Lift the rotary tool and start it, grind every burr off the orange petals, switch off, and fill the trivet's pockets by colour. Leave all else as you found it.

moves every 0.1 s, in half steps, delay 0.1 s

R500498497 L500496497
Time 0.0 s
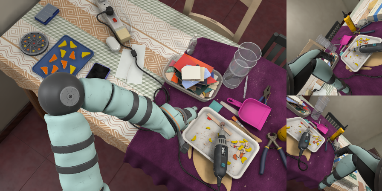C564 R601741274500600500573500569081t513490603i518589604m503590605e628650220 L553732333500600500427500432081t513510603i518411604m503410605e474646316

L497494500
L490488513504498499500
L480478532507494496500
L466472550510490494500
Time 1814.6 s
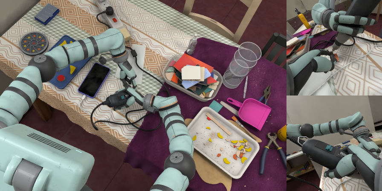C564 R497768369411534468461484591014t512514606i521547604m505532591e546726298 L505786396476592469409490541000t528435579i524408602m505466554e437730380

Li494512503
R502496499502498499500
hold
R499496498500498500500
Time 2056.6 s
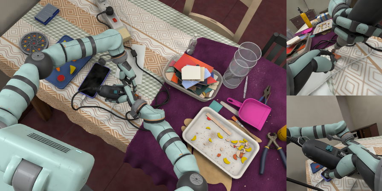C564 R492767377406532511505482598014t512514606i521547604m505533591e557736286 L505786395478592468408491537000t528435579i524408602m505466554e435728381

hold
Li494510503
hold
hold
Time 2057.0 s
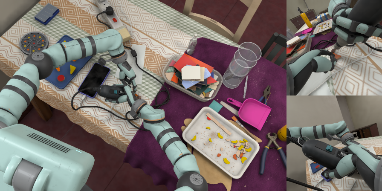C564 R492767377406532511505482598014t512514606i521547604m505533591e557736286 L505786395478592468408491537000t528435579i524408602m505466554e435728381

hold
hold
hold
hold
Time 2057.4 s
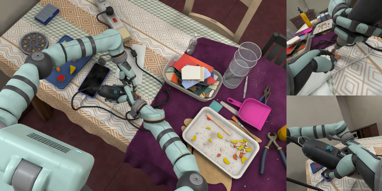C564 R492767377406532511505483598014t512514606i521547604m505533591e557736286 L505786395478592468408491537000t528435579i524408602m505466554e435728381

hold
hold
R500496497500498500500 Li494511504
R500496497500496500500
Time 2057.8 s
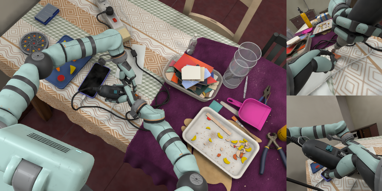C564 R492767377406532511505483598014t512514606i521547604m505533591e557736286 L505786395478592468408491537000t528435579i524408602m505466554e435728381

hold
Li494509503
Li494510503
hold
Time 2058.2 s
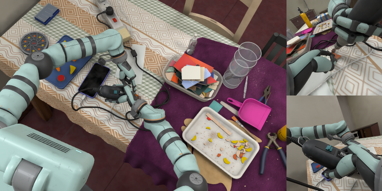C564 R492767377406532510504483598014t512514606i521547604m505533591e557736286 L505786395478592468408491537000t528435579i524408603m505466554e435728381

hold
hold
hold
hold
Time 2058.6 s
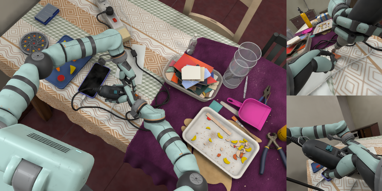C564 R492767377406532510504483598014t512514606i521547604m505533591e557736286 L505786395478592468408491537000t528435579i524408603m505466554e435728381

hold
Li493510502
hold
hold
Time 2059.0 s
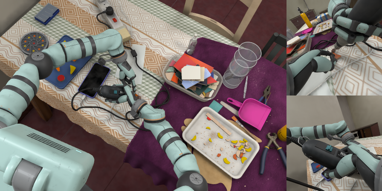C564 R492767377406532510504483598014t512514606i521547604m505533591e557736286 L505786395478592468408491537000t528435579i524408603m505466554e435728381

Li494511502
hold
hold
Li494512503
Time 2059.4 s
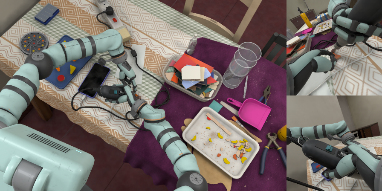C564 R492767377406532510504483598014t512514606i521547604m505533591e557736286 L505786395478592468408491538000t528435579i524408601m505466554e435728381

hold
hold
Li494512503
hold
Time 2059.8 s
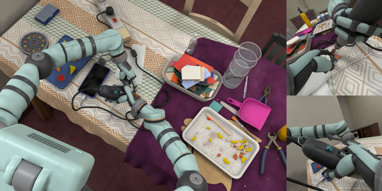C564 R492767377406532510504483598014t512514606i521547604m505533591e557736286 L505786395478592468408491538000t528435579i524408601m505466554e435728381

hold
hold
Li494512504
hold
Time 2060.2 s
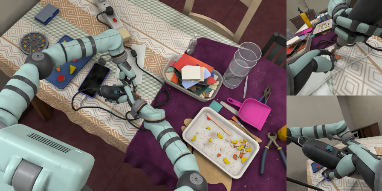C564 R492767377406532510504483598014t512514606i521547604m505533591e557736286 L505786395478592468408491538000t528435579i524408601m505466554e435728381

hold
Li494511503
hold
hold
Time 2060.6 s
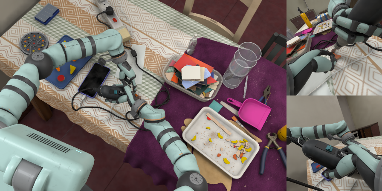C564 R492767377406532510504483598014t512514606i521547604m505533591e557736286 L505786395478592468408491537000t528435579i524408602m505466554e435728381

hold
hold
hold
Li494510503
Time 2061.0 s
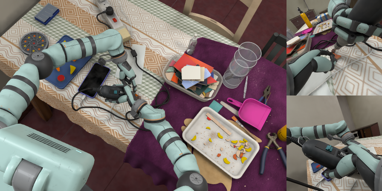C564 R492767377406532510504483598014t512514606i521547604m505533591e557736286 L505786395478592468408491537000t528435579i524408602m505466554e435728381

R503494497
R506492495
R511492491500496500500
R511492488500492500500
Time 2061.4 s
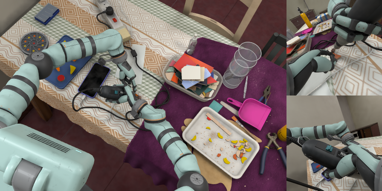C564 R492767376406532509504483598014t512514606i521547604m505533591e558735285 L505786395478592468408491538000t528435579i524408602m505466554e435728381

R511494488499490498500
R511494488499488498500
R511494491500486500500
R511496491502486499500
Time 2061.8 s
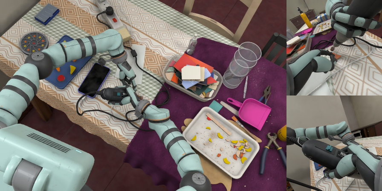C564 R495766374405532502496483598014t512514606i521547604m505533591e558732286 L505786395478592468408491538000t528435579i524408602m505466554e435728381

R509494489502486499500
R509494489499486498500
R511496491499486498500
R511494491500486500500
